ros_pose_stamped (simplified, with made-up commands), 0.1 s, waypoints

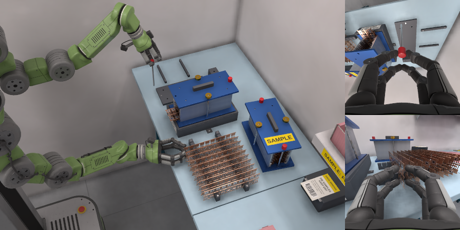R 646 -135 45, 94 -34 0, -34 -94 1, 11, tips 19 -14 146, 18 13 146, -18 14 146, -18 -14 147. L 654 211 250, 41 -7 -91, 17 99 0, 12, tips 19 12 146, 18 -15 146, -18 -6 146, -18 4 146. Base. Camera 354 -950 1278, 20 62 -76, 94 -33 -3
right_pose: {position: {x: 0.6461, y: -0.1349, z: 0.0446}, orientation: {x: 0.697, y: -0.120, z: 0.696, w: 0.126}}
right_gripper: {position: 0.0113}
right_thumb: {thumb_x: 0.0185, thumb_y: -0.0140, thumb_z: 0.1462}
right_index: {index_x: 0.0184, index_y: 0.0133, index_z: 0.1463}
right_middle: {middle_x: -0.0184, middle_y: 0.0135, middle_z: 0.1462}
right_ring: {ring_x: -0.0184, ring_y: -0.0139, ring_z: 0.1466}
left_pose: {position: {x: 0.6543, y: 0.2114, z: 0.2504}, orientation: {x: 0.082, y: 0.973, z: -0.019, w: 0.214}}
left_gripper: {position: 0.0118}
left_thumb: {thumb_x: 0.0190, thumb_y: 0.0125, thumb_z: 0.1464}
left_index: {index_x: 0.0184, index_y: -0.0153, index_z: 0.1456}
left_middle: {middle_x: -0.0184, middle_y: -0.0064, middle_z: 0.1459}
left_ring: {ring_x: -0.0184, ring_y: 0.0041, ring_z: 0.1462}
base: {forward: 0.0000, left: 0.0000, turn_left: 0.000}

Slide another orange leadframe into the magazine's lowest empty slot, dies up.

right_pose: {position: {x: 0.6488, y: -0.1342, z: 0.0447}, orientation: {x: 0.695, y: -0.122, z: 0.697, w: 0.124}}
right_gripper: {position: 0.0109}
right_thumb: {thumb_x: 0.0185, thumb_y: -0.0141, thumb_z: 0.1461}
right_index: {index_x: 0.0184, index_y: 0.0136, index_z: 0.1464}
right_middle: {middle_x: -0.0184, middle_y: 0.0139, middle_z: 0.1463}
right_ring: {ring_x: -0.0184, ring_y: -0.0136, ring_z: 0.1467}
left_pose: {position: {x: 0.6536, y: 0.2112, z: 0.2509}, orientation: {x: 0.077, y: 0.975, z: -0.019, w: 0.210}}
left_gripper: {position: 0.0000}
left_thumb: {thumb_x: 0.0187, thumb_y: -0.0002, thumb_z: 0.1406}
left_index: {index_x: 0.0174, index_y: 0.0027, index_z: 0.1376}
left_middle: {middle_x: -0.0184, middle_y: 0.0120, middle_z: 0.1365}
left_ring: {ring_x: -0.0184, ring_y: -0.0152, ring_z: 0.1356}
base: {forward: 0.0003, left: 0.0001, turn_left: 0.000}
